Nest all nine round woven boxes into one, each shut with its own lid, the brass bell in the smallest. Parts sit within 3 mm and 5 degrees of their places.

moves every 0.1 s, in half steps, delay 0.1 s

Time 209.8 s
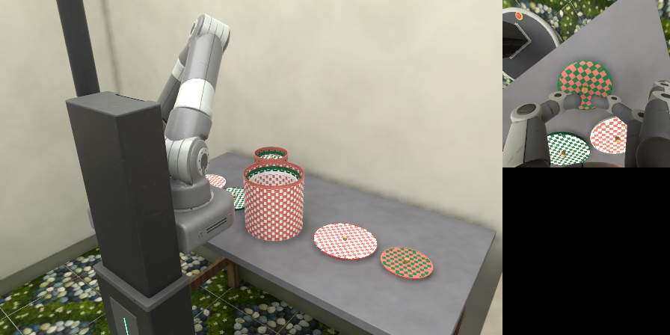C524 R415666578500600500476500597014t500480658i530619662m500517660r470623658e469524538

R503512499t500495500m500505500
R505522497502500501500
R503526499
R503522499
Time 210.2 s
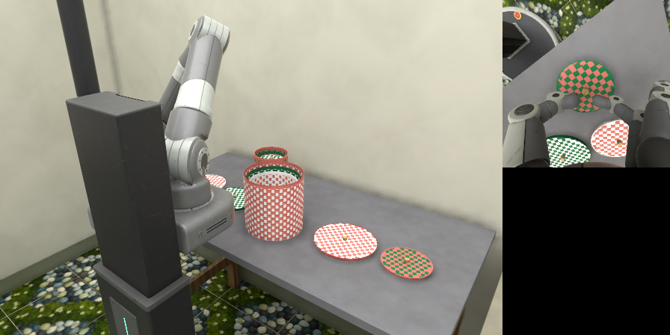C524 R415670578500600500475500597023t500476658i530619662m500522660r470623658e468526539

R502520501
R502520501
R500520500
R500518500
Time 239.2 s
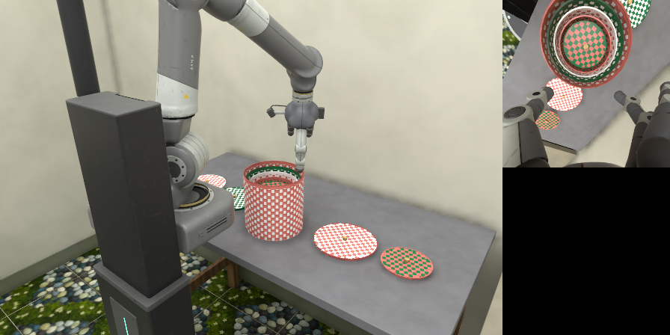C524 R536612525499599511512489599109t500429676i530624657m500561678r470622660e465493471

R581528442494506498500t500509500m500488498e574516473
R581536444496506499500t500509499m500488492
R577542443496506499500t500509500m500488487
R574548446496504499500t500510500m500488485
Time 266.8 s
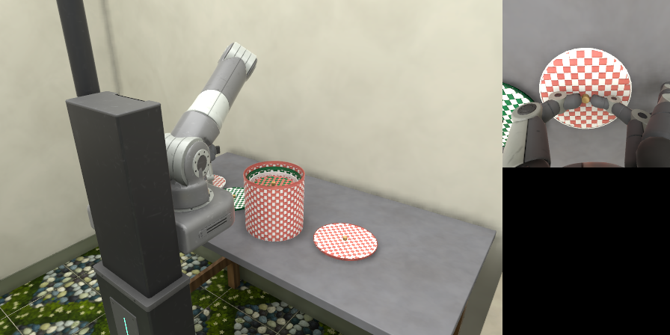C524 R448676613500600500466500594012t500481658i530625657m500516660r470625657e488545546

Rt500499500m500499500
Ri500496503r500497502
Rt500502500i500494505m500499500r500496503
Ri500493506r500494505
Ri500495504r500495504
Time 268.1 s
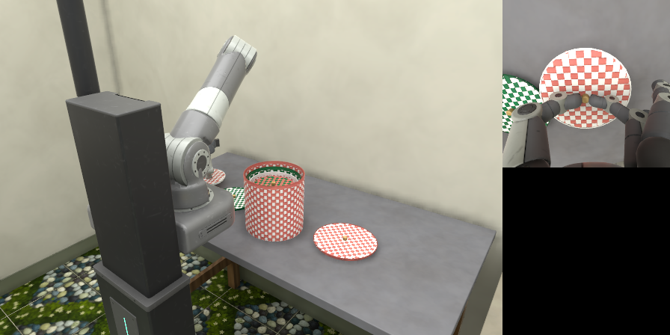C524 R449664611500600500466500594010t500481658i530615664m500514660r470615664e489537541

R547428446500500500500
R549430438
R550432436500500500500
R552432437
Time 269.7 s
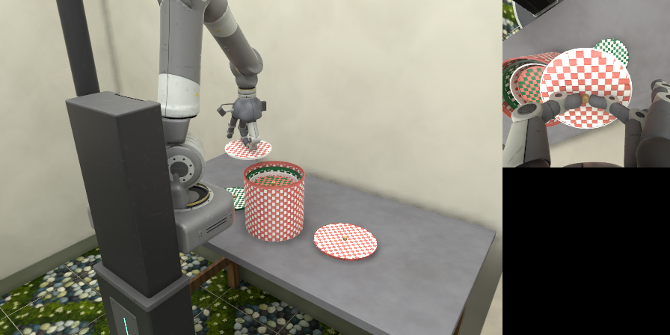C524 R498615551499600504466495594010t500481658i530615665m500514660r470615665e458492475

R565494420500500500500
R559500427
R549510440
R534522458
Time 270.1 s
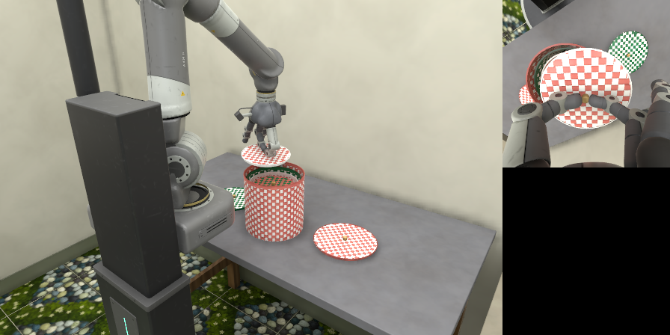C524 R510615535498600505466494594010t500481658i530615665m500514660r470615665e452492474

R521532475500500500500
R511538487
R504542493
R501544498
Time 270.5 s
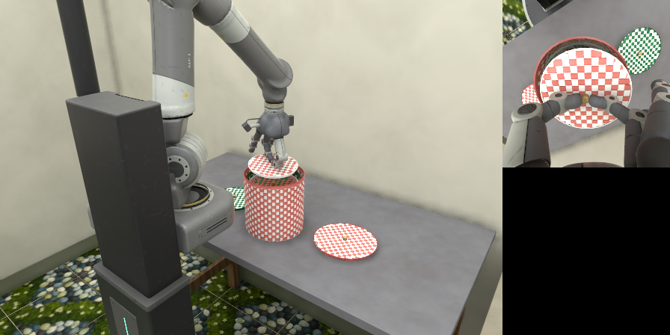C524 R513622531498600505466494594010t500481658i530615665m500514660r470615665e458492474

R500540500
R500532500
R500524500
R500514500
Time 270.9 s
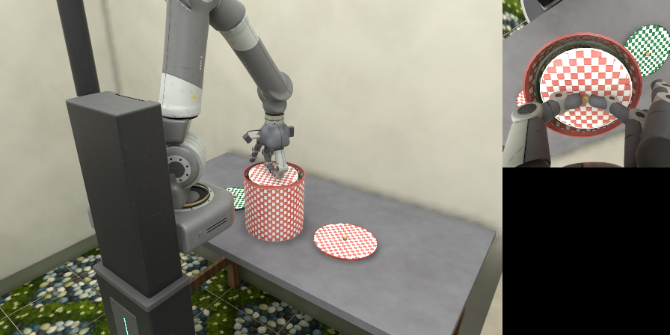C524 R514630531498600505466495594010t500481658i530615665m500514660r470615665e468493474

R500506500
hold
hold
hold
hold
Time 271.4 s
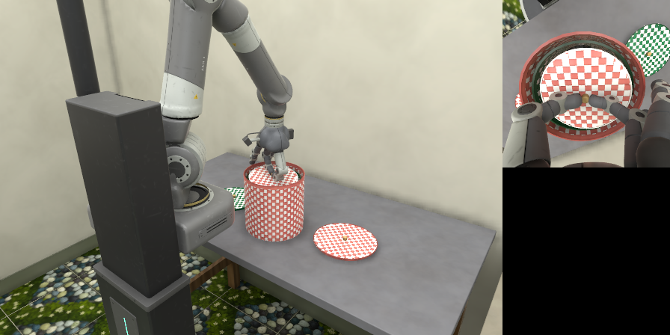C524 R514632531498600505466494594010t500481658i530615665m500514660r470615665e470493474

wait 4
R501506498
R501512498
R501514498
R500512500
hold
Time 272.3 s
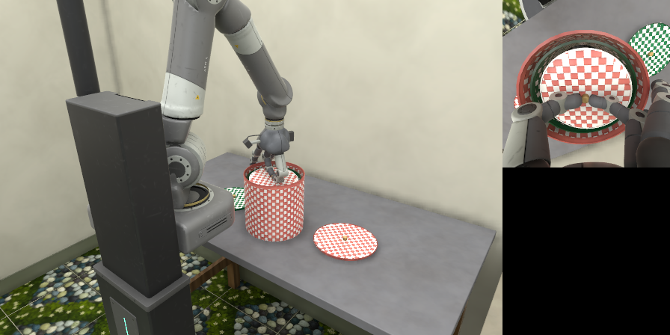C524 R514634531498600505466494594010t500481658i530615665m500514660r470615665e473494474

hold
hold
Rt500501500m500499500
Rt500500499m500499500
Rt500498500m500502500
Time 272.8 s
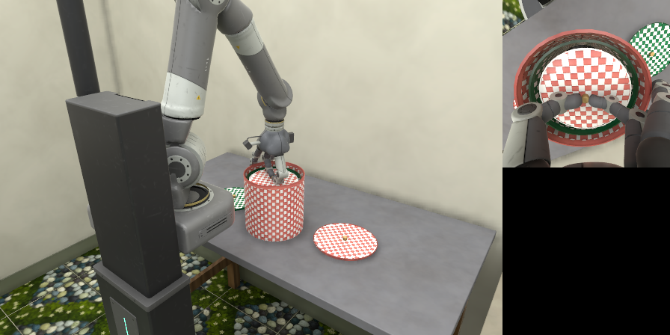C524 R514635531498600505466494594010t500481658i530615665m500514660r470615665e473494474

hold
hold
Ri500502498m500502500r500502498
Rt500501500i500506495r500506495
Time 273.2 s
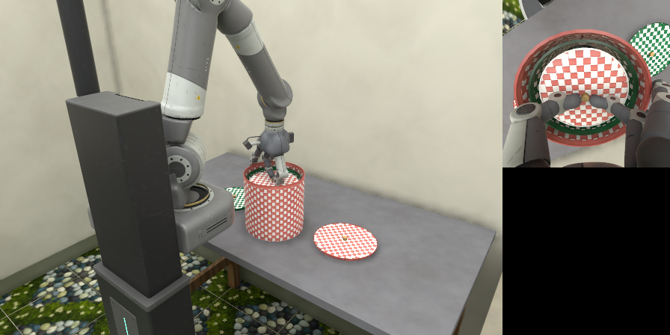C524 R514635531498600505466494594013t500479658i530615665m500516660r470615665e473494474

Ri500507494r500507494
Ri500507495m500501500r500507495
hold
Ri500502498r500502498
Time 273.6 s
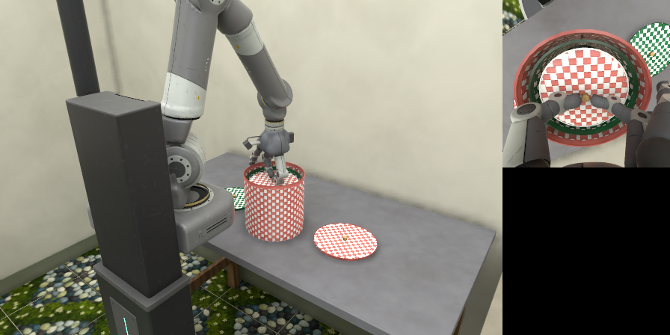C524 R514635531498600505466494594014t500480658i530623658m500518660r470623658e473494474

Ri500501499r500501499
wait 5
R500484500
R500464500
R494444504
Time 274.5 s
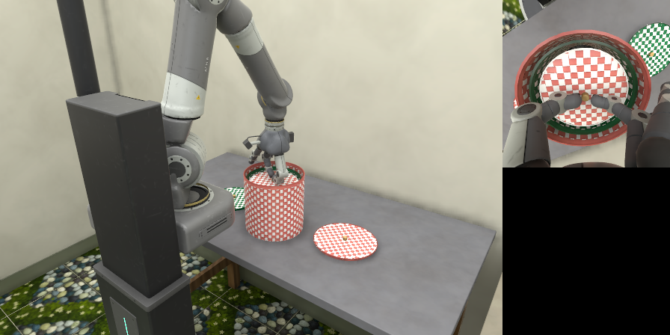C524 R514632531498600505466494594014t500480658i530625657m500518660r470625657e468493474

R486436517
R467448544497500501500
R449468568496500501500
R441486580
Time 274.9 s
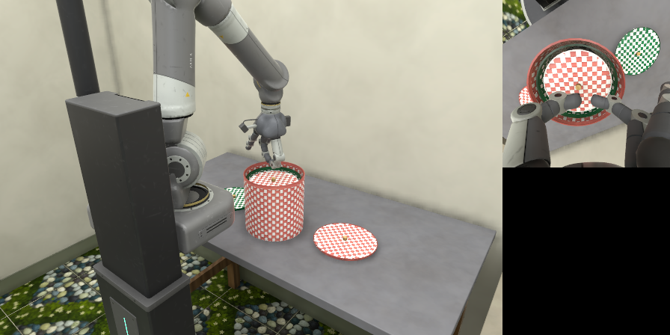C524 R510621536499600505466495594014t500480658i530625657m500518660r470625657e458492474

R436498582498500499500
R436502582498500499500e567510519
R438506583497500501500e578516527
R444526577e580524545
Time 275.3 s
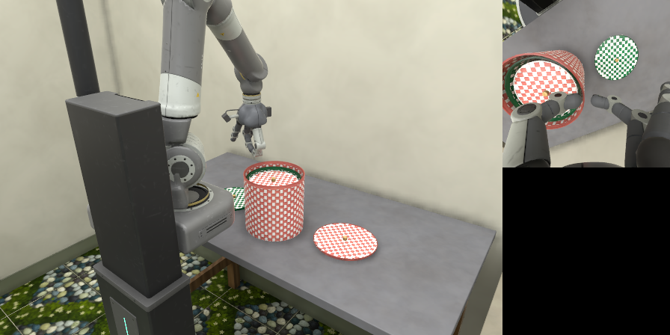C524 R494620556500600502466498594014t500480658i530625657m500518660r470625657e472494479

R450550566500500500500e579530561
R460572552500500500500
R470588541
R473596531
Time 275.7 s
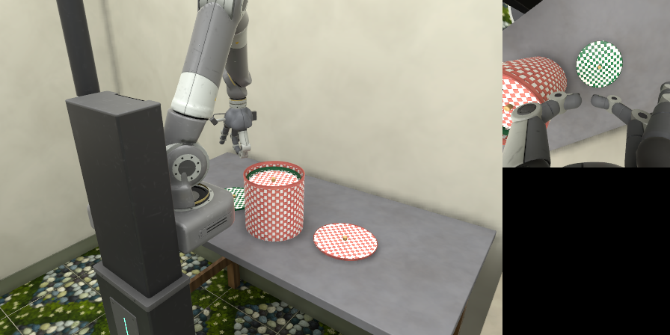C524 R485630569500600500466500594014t500480658i530625657m500518660r470625657e485500490

R476594528501498498500
R479588525
R484580522
R489566513
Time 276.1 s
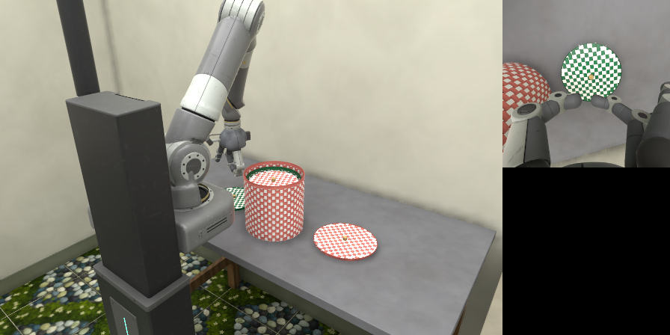C524 R479653576500600499465501594014t500480658i530625657m500518660r470625657e494513512

R496554505
R499540502
R500528500
R503516499
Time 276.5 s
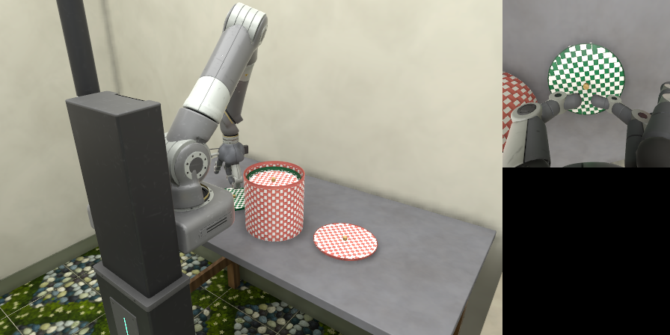C524 R477664578500600499465501594014t500480658i530625657m500518660r470625657e495518519

R500508500
R500504500
hold
hold
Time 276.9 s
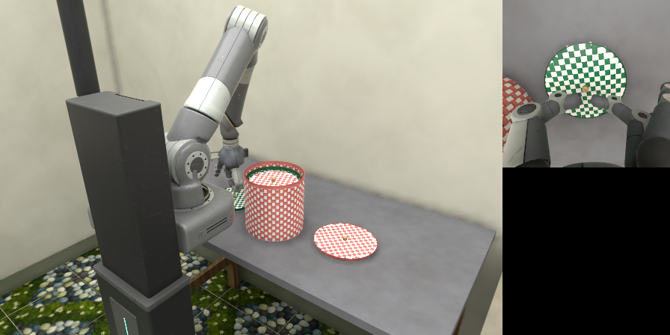C524 R478666578500600500465500594014t500480658i530625657m500518660r470625657e495519520

hold
hold
R500510500t500495500m500505500
R500522500500502500500
R500524500e508518513
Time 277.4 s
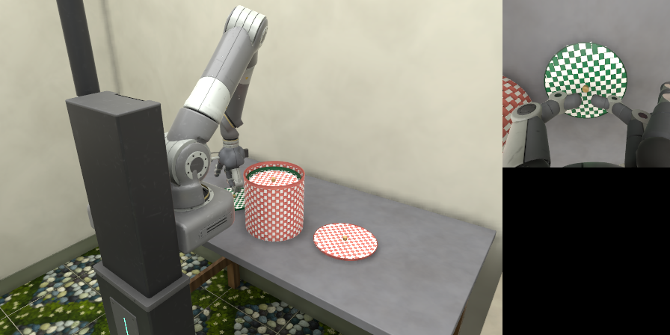C524 R478668578500600500466500594018t500478658i530625657m500520660r470625657e495520521

R500522500
R500520500
R500520500
R500520500
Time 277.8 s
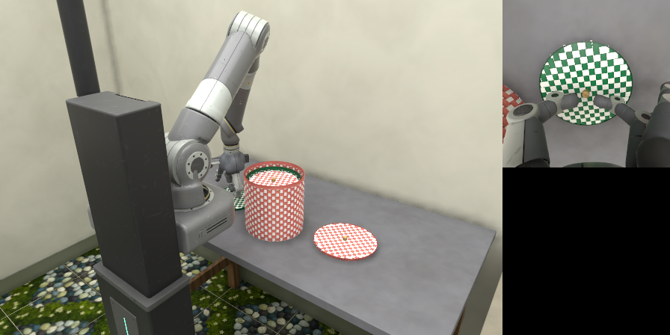C524 R478673578500600500466500594024t500476658i530625657m500523660r470625657e497524524

R500518500
hold
R501502498
hold
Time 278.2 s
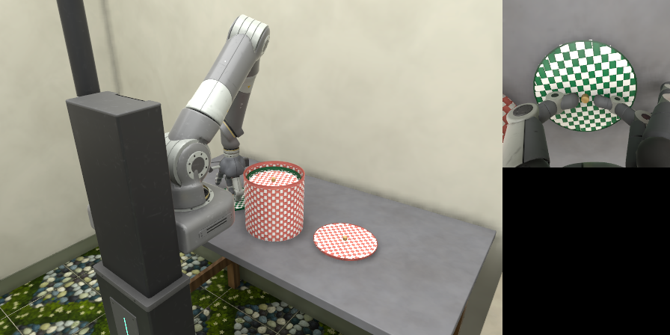C524 R478675578500600500466500594023t500476658i530625657m500522660r470625657e497525525

hold
Rt500506500m500496500
Rt500507500m500495500
hold
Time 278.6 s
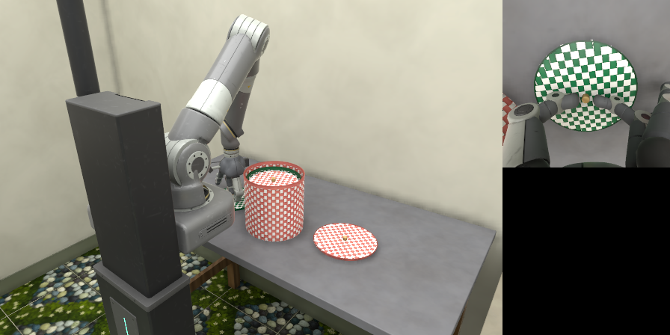C524 R478676578500600500466500594017t500479658i530625657m500520660r470625657e497525525

Rm500495500
Rt500498500m500495500
hold
Rt500499500i500499501m500499500r500499501
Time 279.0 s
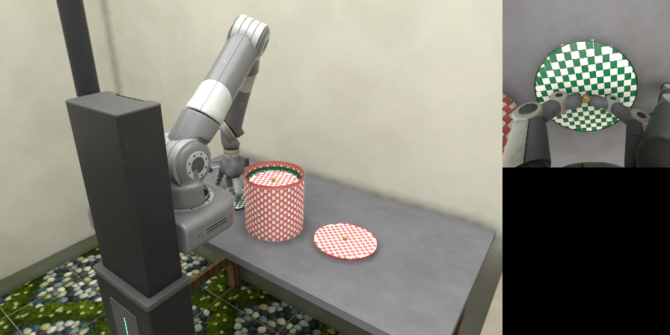C524 R478676578500600500466500594011t500480658i530625657m500515660r470625657e497525525

Ri500495504m500500499r500495504
Rt500502499i500493506m500499499r500493506
Ri500493506r500493506
Rt500502500i500494505r500494505
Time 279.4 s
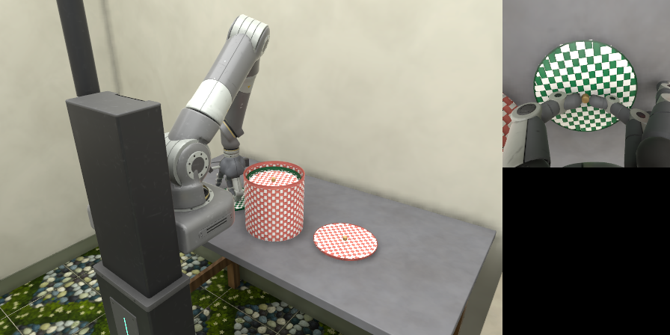C524 R478676578500600500466500594011t500481657i530619662m500515659r470619662e497525525

hold
Ri500498501
R499498502
R499486502i500499501
R500470500m500498499
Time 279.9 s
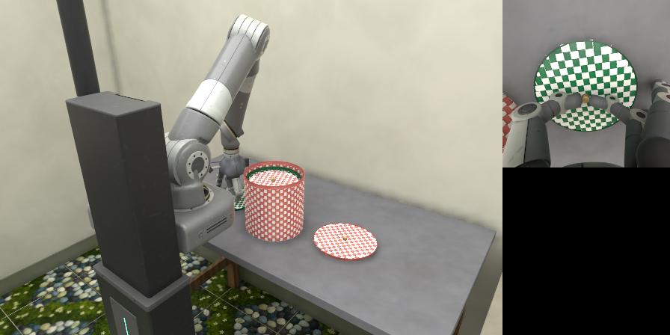C524 R478675578500600500466500594010t500481658i530615665m500515659r470615665e497524525

R501452498
R503438497
R507420492i500501499r500499500
R511404487
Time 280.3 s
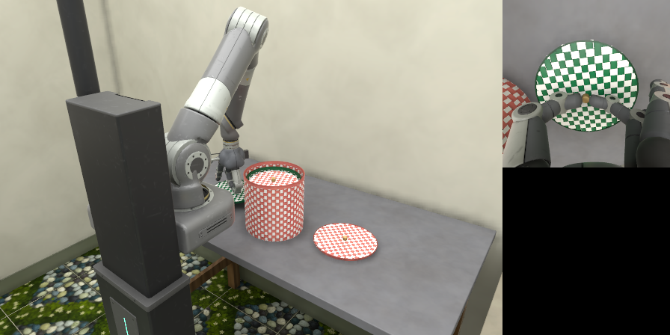C524 R478663578500600500466500594010t500481658i530614666m500515659r470615665e495516515

R512398483
R512396483i500499500
R514396483
R514398481e466460430
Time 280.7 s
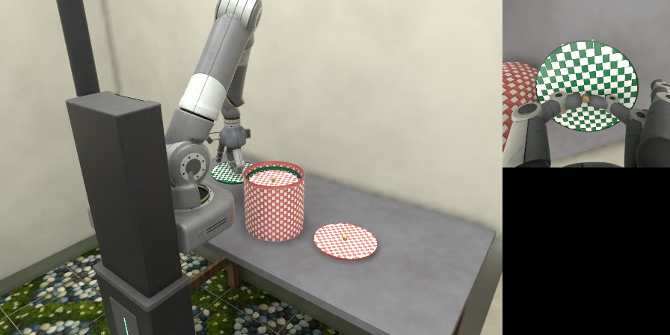C524 R481640574501600501466500594010t500481658i530614665m500515659r470614665e488504498

R521402475
R531410464
R543434444
R557460428
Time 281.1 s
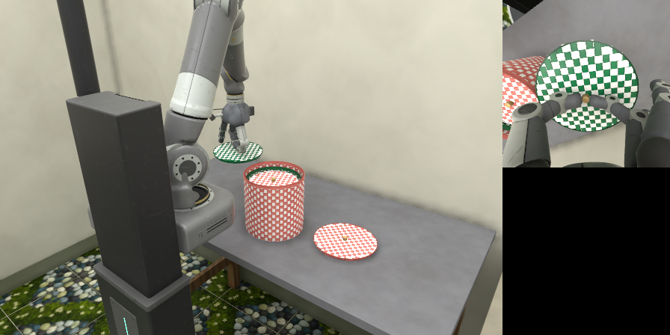C524 R486619567501600501466499594010t500481658i530613665m500515659r470614665e475495482

R566482418
R567492416
R565494414
R565496416
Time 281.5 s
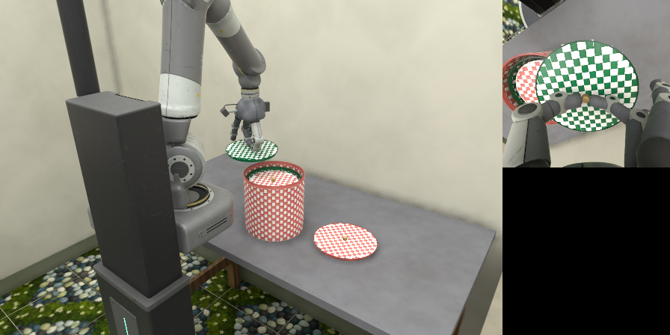C524 R500615549500600501466499594010t500481658i530613665m500515659r470614665e459492475

R557502426
R547512439
R532524458
R519532474
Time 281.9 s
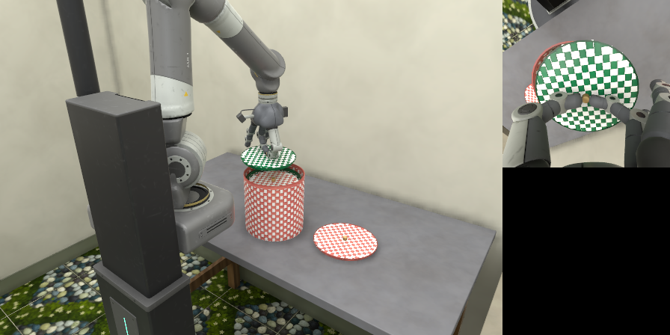C524 R512617533500600501466499594010t500481658i530613665m500515659r470614665e457492474

R510538488
R506540496
R501536498
R500528500
